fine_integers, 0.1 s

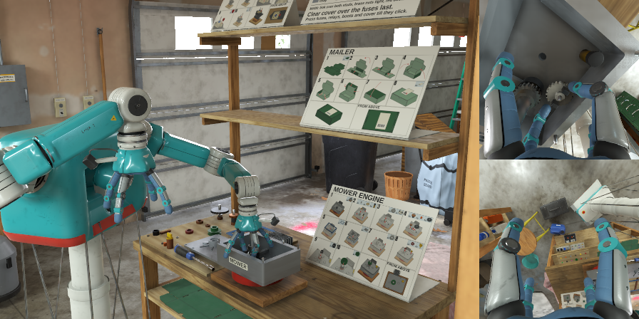R 388 -326 443, 0 1 -100, 0 100 1, 126, tips 0 -73 123, 72 0 123, 0 72 123, -72 0 123. L 460 218 130, 2 -2 -100, 73 -68 3, 43, tips 0 28 123, 84 0 118, 0 -29 123, -84 0 117. Base. Camera 906 -1187 751, -31 93 -21, 95 32 -2
38819,-32612,44327,13,31377,113,12610,0,-7257,12321,7240,0,12327,0,7239,12327,-7240,0,12327,45953,21825,13024,28522,12478,164,4312,0,2780,12259,8385,0,11753,0,-2871,12337,-8375,0,11734,0,0,0

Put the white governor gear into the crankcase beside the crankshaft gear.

38808,-32566,44345,14,31372,105,12610,0,-7253,12323,7235,0,12329,0,7235,12329,-7235,0,12329,45934,21902,13083,28440,12476,142,4455,0,2878,12345,9386,0,11053,0,-2919,12333,-9475,0,10934,0,6,-1
